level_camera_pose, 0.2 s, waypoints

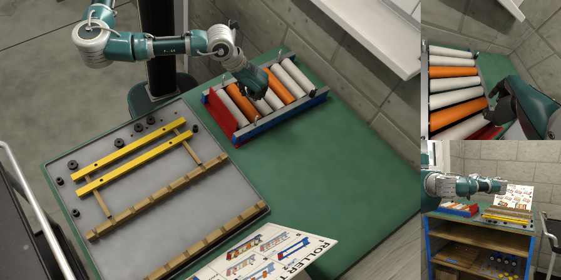R 172 874 689, 2 100 -1, 97 -3 -23, 15, tips 15 25 124, 15 68 125, 6 44 74, -10 40 66, -21 39 59. Base. Camera 1013, 5 86 51, 100 -5 0
R543719422502600499597497477015t500500500i500500500m500500500r500500500l500500500 B500500500

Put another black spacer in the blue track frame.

R529719418502600499598498479016l501500499
